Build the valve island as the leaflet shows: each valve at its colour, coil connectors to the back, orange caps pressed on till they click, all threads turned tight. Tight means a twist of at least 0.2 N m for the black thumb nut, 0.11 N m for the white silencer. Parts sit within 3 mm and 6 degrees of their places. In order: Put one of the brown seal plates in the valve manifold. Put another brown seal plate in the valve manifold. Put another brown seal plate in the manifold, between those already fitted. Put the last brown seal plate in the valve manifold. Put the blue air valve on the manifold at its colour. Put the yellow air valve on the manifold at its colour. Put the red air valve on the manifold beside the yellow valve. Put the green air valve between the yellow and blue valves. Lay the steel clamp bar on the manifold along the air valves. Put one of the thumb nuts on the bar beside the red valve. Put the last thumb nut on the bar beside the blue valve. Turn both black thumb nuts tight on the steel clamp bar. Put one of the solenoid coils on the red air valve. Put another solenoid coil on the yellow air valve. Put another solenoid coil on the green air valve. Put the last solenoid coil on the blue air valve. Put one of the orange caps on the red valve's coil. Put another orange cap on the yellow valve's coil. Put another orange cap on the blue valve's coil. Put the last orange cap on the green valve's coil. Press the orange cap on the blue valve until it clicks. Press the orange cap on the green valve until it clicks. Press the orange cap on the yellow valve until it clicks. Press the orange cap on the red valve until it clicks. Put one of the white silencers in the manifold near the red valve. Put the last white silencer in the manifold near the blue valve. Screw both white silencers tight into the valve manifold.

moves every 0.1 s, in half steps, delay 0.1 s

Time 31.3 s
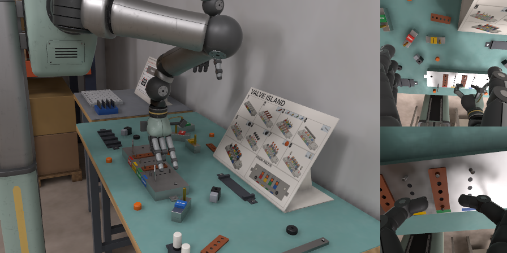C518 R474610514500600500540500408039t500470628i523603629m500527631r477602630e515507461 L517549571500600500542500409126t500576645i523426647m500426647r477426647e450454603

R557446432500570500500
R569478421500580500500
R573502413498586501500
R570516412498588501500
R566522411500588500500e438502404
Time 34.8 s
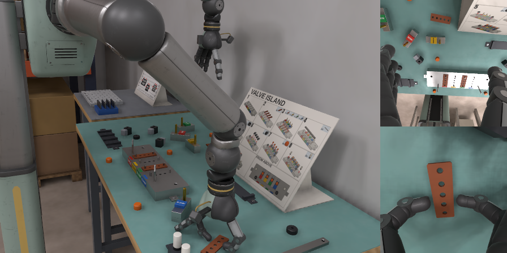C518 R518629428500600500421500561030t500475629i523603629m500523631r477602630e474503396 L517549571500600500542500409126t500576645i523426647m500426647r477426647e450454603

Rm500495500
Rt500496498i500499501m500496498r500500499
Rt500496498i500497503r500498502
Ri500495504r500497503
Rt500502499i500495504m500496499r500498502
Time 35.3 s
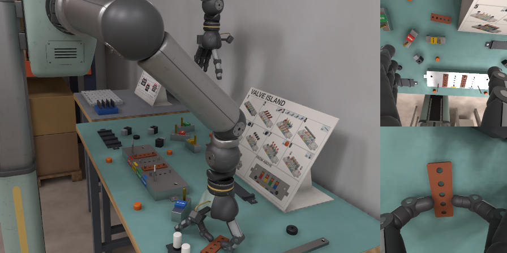C518 R518629428500600500421500561022t500477629i523602630m500517630r477599632e474503396 L517549571500600500542500409126t500576645i523426647m500426647r477426647e450454603

R498496501i500496503r500498502
R498484501i500495504m500496499
R496472501i500494504
R495456504r500499501
R492442512i500497502
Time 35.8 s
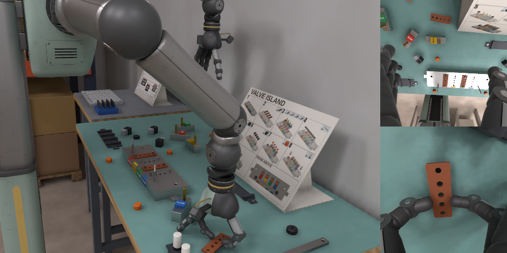C518 R518626428500600500421500561022t500477629i523594636m500516631r477597634e472503395 L517549571500600500542500409126t500576645i523426647m500426647r477426647e450454603

R481424533500504500500
R470416555500508500500
R460426578498510501500
R450444595498512501500
R445462606501514502500
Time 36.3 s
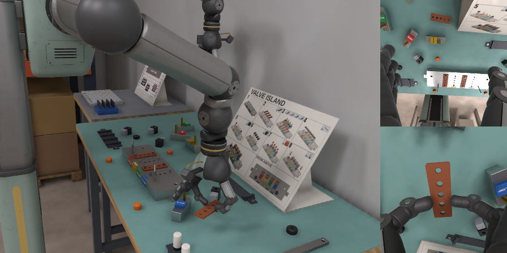C518 R512607439501600500424500565022t500477629i523591638m500516631r477596635e466500392 L517549571500600500542500409126t500576645i523426647m500426647r477426647e450454603

R445474610501516502500
R443486611501514502500
R444492608500514500500e589502561
R443496611500516500500
R445496610500516500500
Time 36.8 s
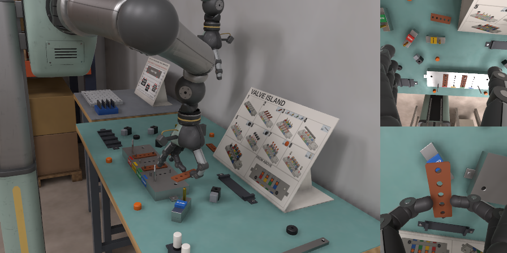C518 R497601468500600500433500575022t500477629i523591638m500516631r477596635e482501402 L517549571500600500542500409126t500576645i523426647m500426647r477426647e450454603

R441500610501514502500
R441500612501514502500e594508633
R441500612500516500500e590494654
R442498614500516500500e573490667
R443498611500516500500e551482671
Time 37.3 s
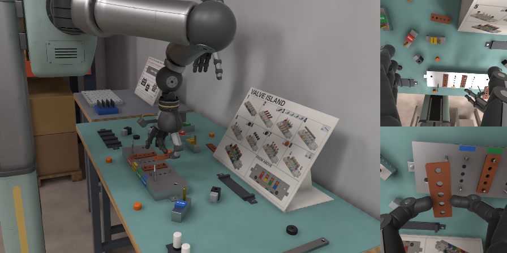C518 R482601498500600500445501583022t500477629i523591638m500516631r477596635e509502437 L517549571500600500542500409126t500576645i523426647m500426647r477426647e450454603

R442502609502516499500e531490664
R450522595502512499500e509518636
R458542577501510502500
R474548547
R488546518
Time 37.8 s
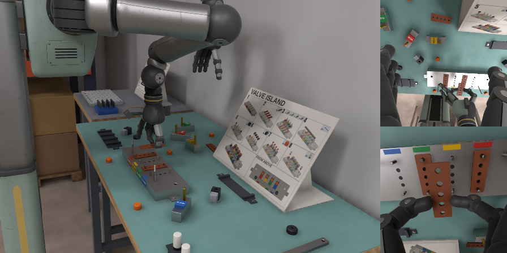C518 R468606525500600499456501590022t500477629i523591638m500516631r477596635e516505478 L517549572500600500542500409126t500576645i523426647m500426647r477426647e450454603

R496528501502502499500
hold
hold
hold
R497512503500496500500
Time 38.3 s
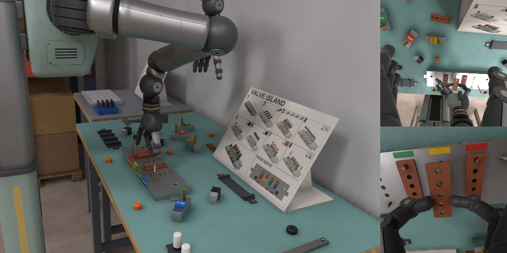C518 R467612527500600500458500591022t500477629i523591638m500516631r477596635e515510481 L517549571500600500542500409126t500576645i523426647m500426647r477426647e450454603

R495524504
R494524502500498500500
R498518501
R497514499
R497514499
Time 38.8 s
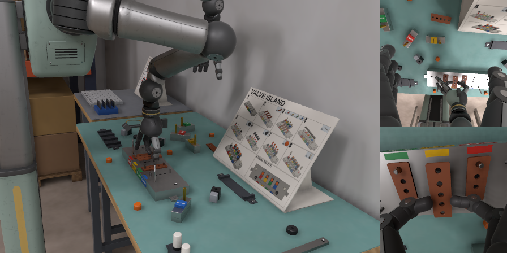C518 R467617528500600500456500590022t500477629i523591638m500516631r477596635e514514481 L517549572500600500542500409126t500576645i523426647m500426647r477426647e450454603

R498516501
R498512501
R497506499
hold
hold
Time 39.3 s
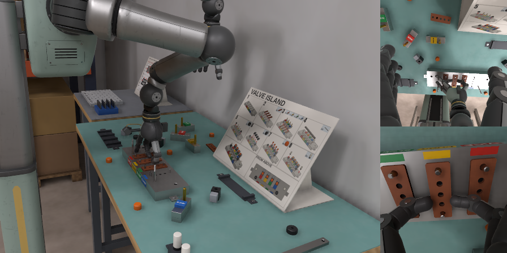C518 R467621528499600501456499590022t500477629i523593637m500516631r477596635e514516480 L517549571500600500542500409126t500576645i523426647m500426647r477426647e450454603

hold
Rt500501500i500499501m500498499 L500500504500484500500t500496500i500504500m500504500r500504500
R496502501497498497500t500501500i500501500m500499500 L503502507500462500500t500493500i500507500m500507500r500507500
Rt500499500i500499500m500501500 L506512510500438500500t500490500i500509500m500509500r500509500
R498500501497500499500i500498501 L509522516500420500500t500490500i500510500m500510500r500510500
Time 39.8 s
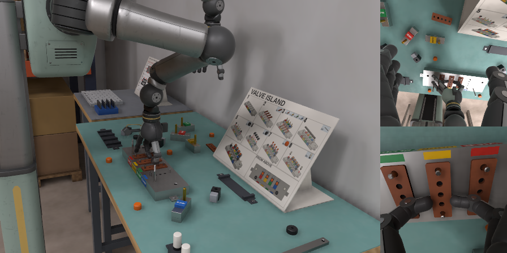C518 R467621528499600501455499589022t500477629i523595636m500516631r477596635e514516480 L517549572500600500554500416124t500572645i523430647m500430647r477430647e451455603

Rt500498500i500498501m500502500 L509542518500410500500t500491500i500510500m500510500r500510500
Rt500498500m500502500 L511564517502406499500t500492500i500511500m500511500r500511500
Rt500495500m500506500 L510590515502410499500t500494500i500511500m500511500r500511500
Rt500493500i500502498m500510500r500502499 L509608512500422500500t500494500i500511500m500511500r500511500
Rt500495500i500506496r500502498 L506614509500442500500t500493500i500511500m500511500r500511500
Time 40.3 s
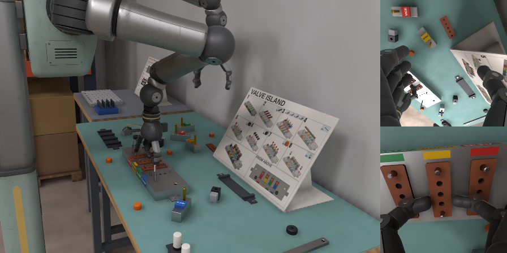C518 R467621528499600501455499589027t500474629i523595635m500519631r477596635e514516480 L521564576500600500599500483095t500559646i523447647m500447647r477447647e456470607

Rt500498500i500507494r500509492 L502614506501458497500t500492499i500511500m500511500r500511500
Ri500506495r500507494 L500616504501470497500t500491499i500511500m500511500r500511500
R496494500t500501500i500503498r500506494 L500614504499480498500t500491500i500512500m500512500r500512500
R497478499r500502498 L499610503500488500500t500490500i500512500m500512500r500512500
R504458494e507464495 L498600501502492499500t500490500i500511500m500511500r500511500
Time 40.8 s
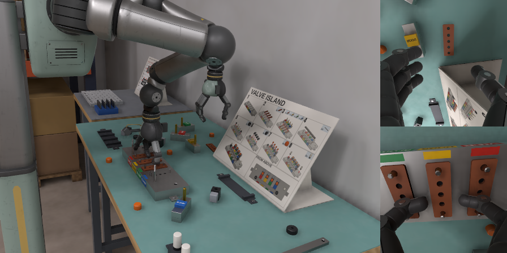C518 R467621528500600500455500589039t500470629i523603629m500527631r477603629e514516481 L523597578500600500597501522068t500549645i523463647m500463647r477463647e461494607

R526440473 L496580500501496497500t500490500i500505500m500505500r500505500
R548432448 L496552501t500490500i500504500m500504500r500504500
R561430432 L497524499t500489500
R567428426 Lt500492500i500501500m500501500r500501500
R564432429 L497498499t500494499i500505499m500505499r500505499
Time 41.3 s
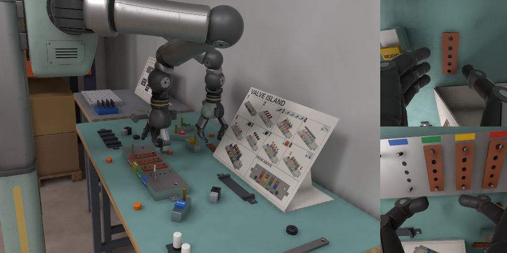C518 R477605518500600500455500589039t500471629i523601630m500527631r477601630e516502464 L523616579500600500597500526044t500535645i523473647m500473647r477473647e462507602

R560436435e472446386 Lt500498500i500501500m500501500r500501500
R545452452 Lt500496500
R530466468 Lt500493498i500502499m500502499r500502499
R514482486 Lt500497500i500499500m500499500r500499500
R503492497
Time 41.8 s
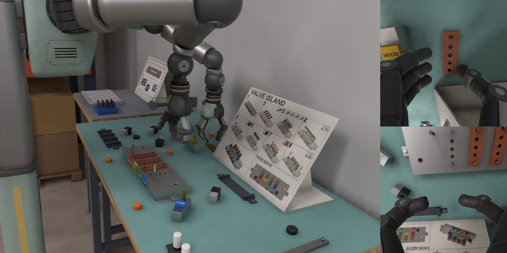C518 R491591502500600500455500589039t500471629i523601630m500527631r477601630e509491437 L523616578500600500597500526034t500528645i523476647m500476647r477476647e462507602

hold
Lt500501500
hold
hold
L494496500
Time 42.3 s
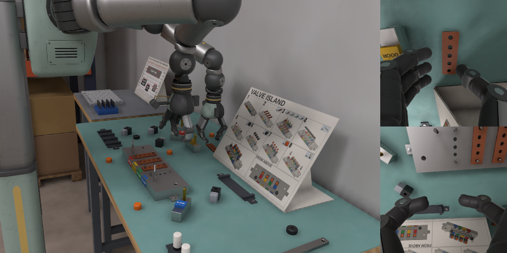C518 R492590502500600500455500589039t500471629i523601630m500527631r477601630e509490436 L523616578500600500597500526035t500527645i523475647m500475647r477475647e462507602

hold
hold
hold
L505518507500492500500
L513536510500486500500
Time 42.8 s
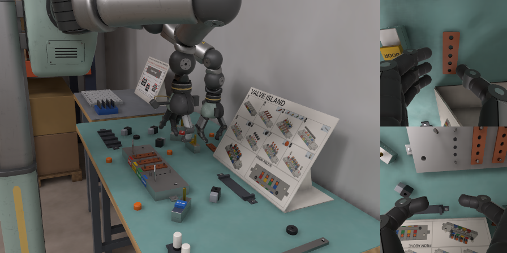C518 R492590502500600500455500589039t500471629i523601630m500527631r477601630e509490437 L523616579500600500596500527035t500527645i523475647m500475647r477475647e462506603

L512540508500488500500
L506536504
L499520503499498498500
hold
L494502502
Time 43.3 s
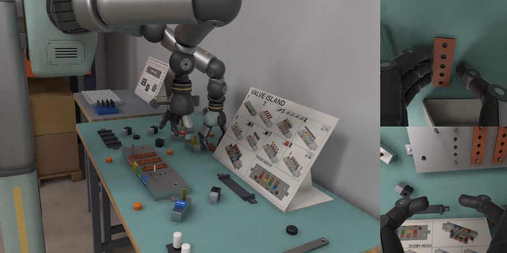C518 R492590502500600500455500589039t500471629i523601630m500527631r477601630e509490437 L526624580500600500594500534035t500527645i523475647m500475646r477475646e462514596

hold
Lt500499500i500501500m500501500r500501500
Lt500496500i500505500m500505500r500505500
hold
Lt500496500m500505500r500505500
Lt500496500i500505500m500505500r500505500
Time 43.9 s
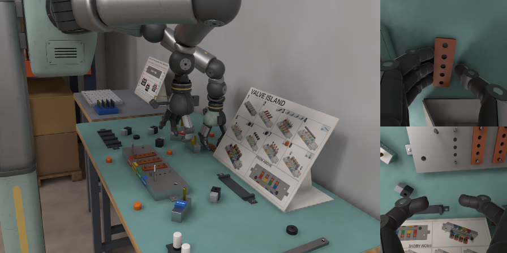C518 R492590502500600500455500589039t500471629i523601630m500527631r477601630e509490437 L526624580500600500594500534028t500524645i523479646m500479646r477479646e462514596

Lt500496500
Lt500496500
Lt500499500i500501500m500501500r500501500
L498502501500502500500t500497499i500501499m500502499r500502499
L509502505500508500500
L518502508500514500500i500502500m500502500r500502500
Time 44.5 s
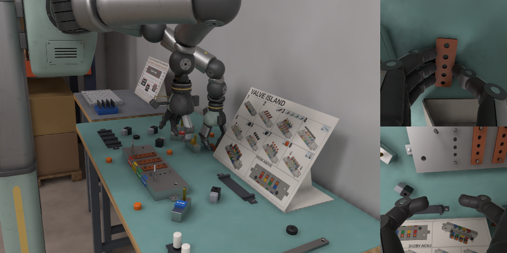C518 R492590502500600500455500589039t500471629i523601630m500527631r477601630e509490437 L526624580500600500594500534021t500521644i523482646m500482646r477482646e462515596

L512502504500512500500t500498500
hold
L496502501
hold
hold
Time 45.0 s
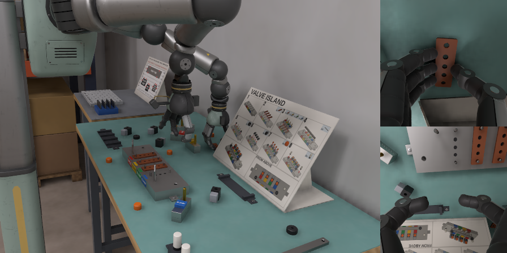C518 R492590502500600500455500589039t500471629i523601630m500527631r477601630e509490437 L529624581500600500596500527018t500519644i523483646m500483646r477483646e463516591

Lt500501500i500499500m500499500r500499500
Lt500505500i500495500m500495500r500494500
Lt500508500i500492500m500492500r500492500
Lt500508501i500492501m500492501r500492501
L494500500t500507501i500493501m500492501r500493501
L494496500500498500500t500506501i500494501r500494501
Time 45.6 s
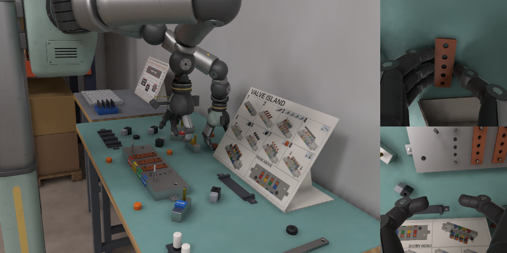C518 R492590502500600500455500589039t500471629i523601630m500527631r477601630e509490437 L529624581500600500596500527028t500524644i523478646m500478646r477478646e463516591

L492482501i500495501m500495501r500495501
L487464505500500500500t500501500i500497500m500498500e499480530
L463452521t500499500i500501500m500501500r500501500e488466578
L434450535t500498500
L415448547i500502500m500502500
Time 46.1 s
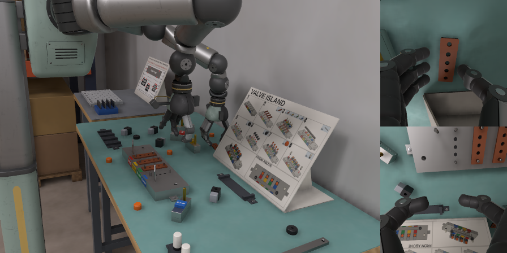C518 R492590501500600500455500589039t500471629i523601630m500527631r477601630e509490437 L526618582500600500596500527039t500529645i523472647m500473647r477472647e462511601

L404454551
L400456553
L402458552
L400458553
L402458552
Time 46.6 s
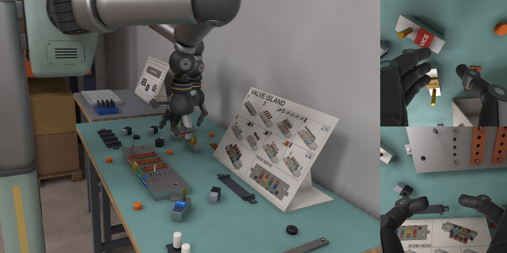C518 R492590502500600500455500589039t500471629i523601630m500527631r477601630e509490436 L502605596501600500596499527035t500527645i523474647m500474647r477474647e446499633

L405458553
L403458554e419464562
L406460551e418466554
L415462545e418478548
L432472534
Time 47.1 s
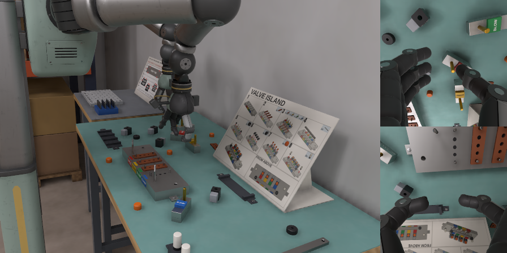C518 R492590502500600500455500589039t500471629i523601630m500527631r477601630e509490436 L476594610501600500596499527035t500527645i523474647m500475647r477474647e424490652

L455480522
L478492511
L493496503
R499500498
hold
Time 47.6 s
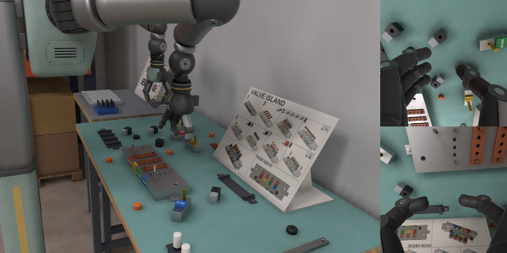C518 R492590502500600500455500589039t500471629i523601630m500527631r477601630e509490436 L465590616500600500596500527035t500527645i523474647m500475647r477474647e412489658

hold
hold
R499502520500512500500
R504508543500526500500
R507514572500538500500
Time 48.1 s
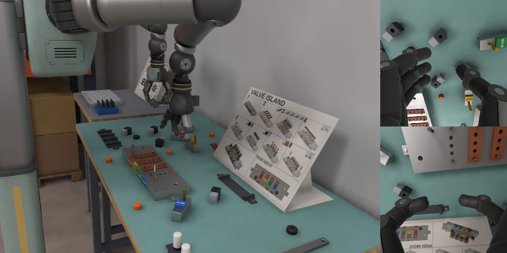C518 R492590505500600500461500592039t500471629i523601630m500527631r477601630e510491438 L465590616500600500596500527035t500527645i523474647m500475647r477474647e412488657

R510516595500550500500
R513518609502560499500e522510614 L498500501
R516520614502564499500e515516613
R523520616502566499500e507524609
R529522611500566500500
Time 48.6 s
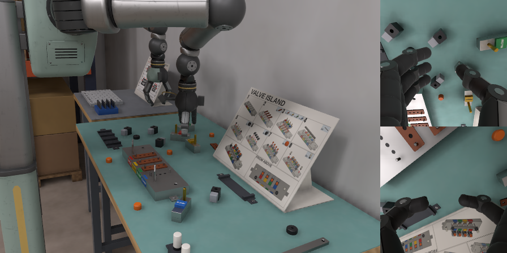C518 R497596533500600500513500599039t500471629i523601630m500527631r477601630e516494465 L465590616500600500596500527035t500527645i523474647m500475647r477474647e413489657

R542522606502566499500
R554522601502566499500
R564522595501566497500
R572522588501564497500
R579520585502564499500e470526587
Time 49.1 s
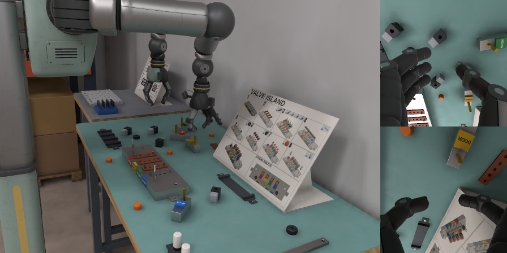C518 R510603562500600499569501573039t500471629i523601630m500527631r477601630e514502492 L465590616500600500596500527035t500527645i523474647m500475647r477474647e412489657

R579524578502562499500e461520595
R565536560501550497500e455526593
R551548546501538497500
R535552529501526497500
R519550510501512497500
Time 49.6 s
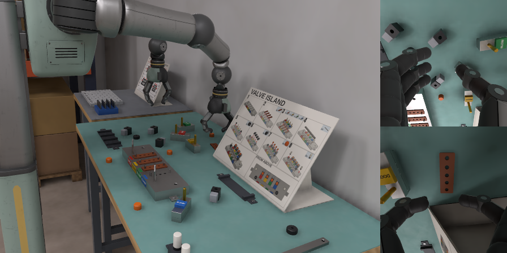C518 R528613581499600499595502532039t500471629i523601630m500527631r477601630e502510516 L465590616500600500596500527035t500527645i523474647m500475647r477474647e412489657

R508534499502504495500
hold
hold
hold
hold
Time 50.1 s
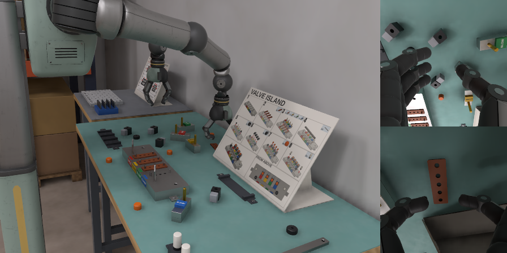C518 R530619582501600500596499529039t500471629i523601630m500527631r477601630e498516521 L465590616500600500596500527035t500527645i523474647m500475647r477474647e413489657

hold
hold
R496500491
hold
R497498493
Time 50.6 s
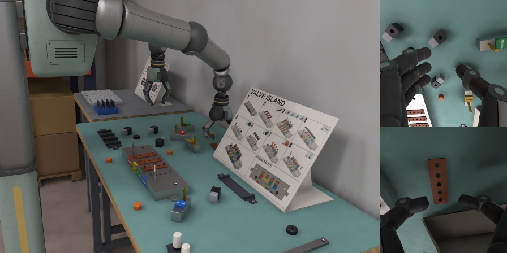C518 R530619581501600500596499529039t500471629i523601630m500527631r477601630e498516521 L465590616500600500596500527035t500527645i523474647m500475647r477474647e412489657

hold
hold
R491518499501502502500
R488538503501504502500
R488544503
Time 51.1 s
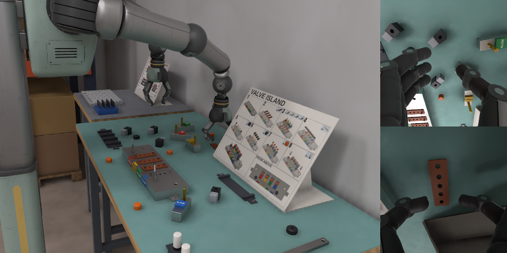C518 R529622582500600500596500528039t500471629i523601630m500527631r477601630e497517521 L465590616500600500596500527035t500527645i523474647m500475647r477474647e412489657

R493536499499502498500
R496520495
hold
R498498494
hold
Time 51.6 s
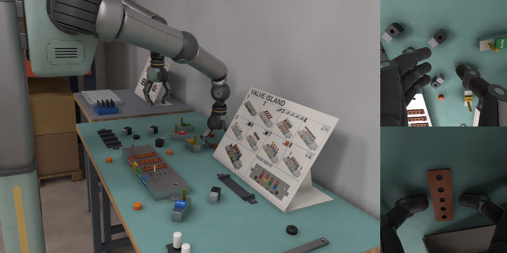C518 R528629582500600500596500527039t500471629i523601630m500527631r477601630e491523526 L465590616500600500596500527035t500527645i523474647m500475647r477474647e413489657

Rt500502500m500498500r500501499
Rt500505500m500495500
Rt500509500m500491500
Rt500511500m500489500
Rt500509500m500495500
Rt500501500m500498500
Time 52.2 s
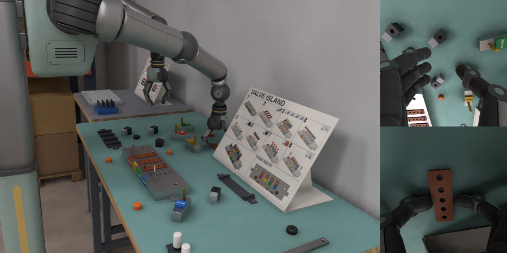C518 R528629583500600500596500527024t500478629i523601630m500520631r477601631e491523526 L465590616500600500596500527035t500527645i523474647m500475647r477474647e413489657

Rt500496498i500500499m500496497r500501499
Rt500496498i500498502m500495497r500499501
Rt500499498i500497502m500494498r500497502
Ri500498502m500496500r500497502
R496494495t500502500
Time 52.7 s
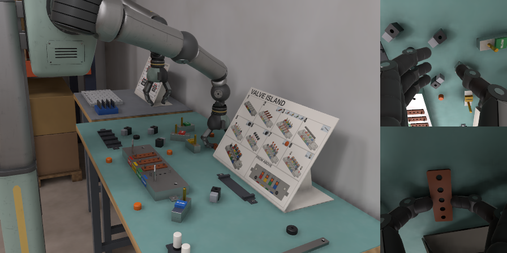C518 R528629583500600500596500527022t500477628i523599632m500516629r477599632e491523526 L465590616500600500596500527035t500527645i523474647m500475647r477474647e413489657

R495486493i500495504r500494504
R495472493t500503500i500497502m500497499r500494505
R495454493500496500500m500496498r500495504
R491442488501488502500t500503499i500498501
R478430478501466502500i500497502r500499500
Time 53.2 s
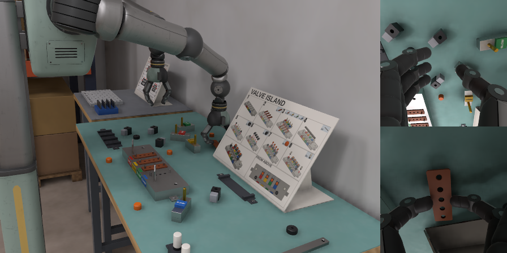C518 R528623582501600500596500528022t500477629i523595636m500516631r477593637e496519523 L465590616500600500596500527035t500527645i523474647m500475647r477474647e413489657

R464420469500440500500
R452434461500418500500i500497502r500499500
R445456455500404500500e532446451
R442478452499400503500e522454463
R442488452499398503500
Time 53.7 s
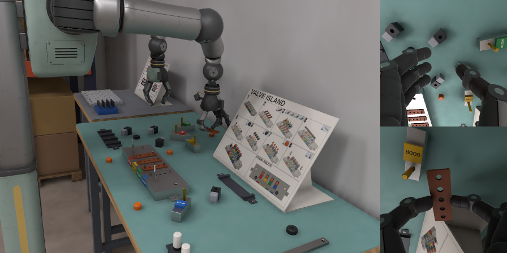C518 R518607574501600501563499578022t500477629i523591638m500516631r477590638e508504506 L465590616500600500596500527035t500527645i523474647m500475647r477474647e412489657

R443494454498400501500
R445496453498400501500
R446494451498400501500
R446494451501400502500
R448496450501400502500
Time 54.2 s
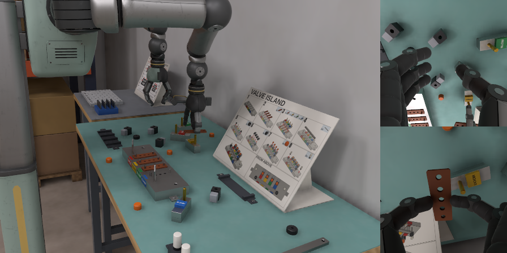C518 R503605561501600500472500596022t500477629i523591638m500516631r477590638e512495497 L465590616500600500596500527035t500527645i523474647m500475647r477474647e412489657

R453496448500400500500
R458496444498398501500e503470481
R464494441500398500500e501466480
R467494440500400500500
R468496435500398500500e504486466
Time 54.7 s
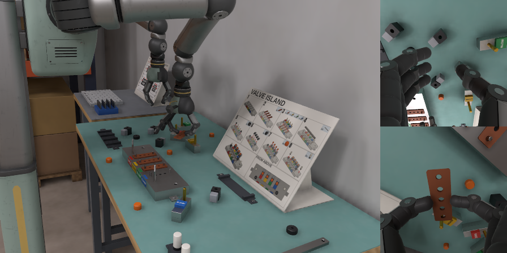C518 R491604547500600500405500531022t500477629i523591638m500516631r477590638e513487491 L465590616500600500596500527035t500527645i523474647m500475647r477474647e413489657

R471496434500400500500e508500456
R475496432498400501500e510508449
R479496431498398501500e508510445
R478496429500398500500e507524431
R479496431500400500500e505516431
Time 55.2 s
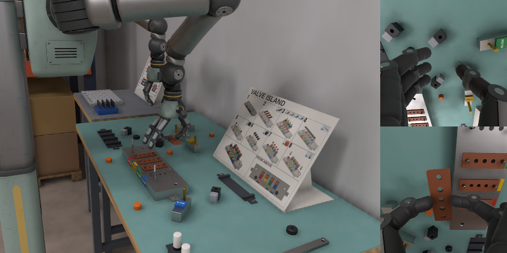C518 R484603529500600500420500440022t500477629i523591638m500516631r477590638e515486478 L465590616500600500596500527035t500527645i523474647m500475647r477474647e413489657

R480496428500400500500e499520434
R481494430500398500500e497518428
R480500428500398500500e493532423
R481518436500408500500e493544429
R484538444500420500500e487560436
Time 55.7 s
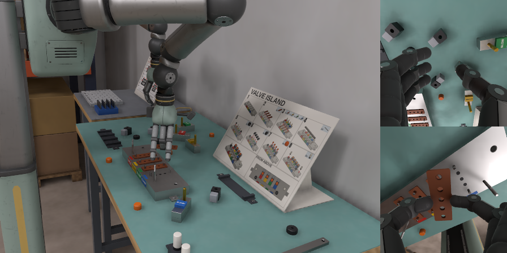C518 R479602510500600500504500400022t500477629i523591638m500516631r477590638e515492457 L465590616500600500596500527035t500527645i523474647m500475647r477474647e413489657

R491546462499450498500e491554461 Le506498498
R496544484499480498500
R497528497500494500500
hold
R498498501
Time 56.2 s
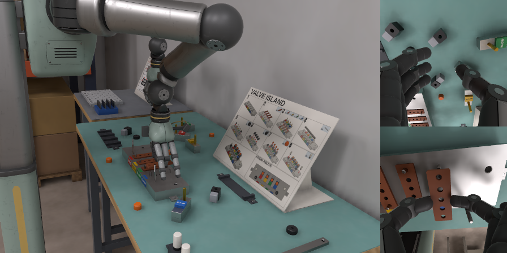C518 R477613502500600500543500410022t500477629i523591638m500516631r477590638e513504448 L465590616500600500596500527035t500527645i523474647m500475647r477474647e413488657

hold
hold
hold
R498500501
R499500503
hold
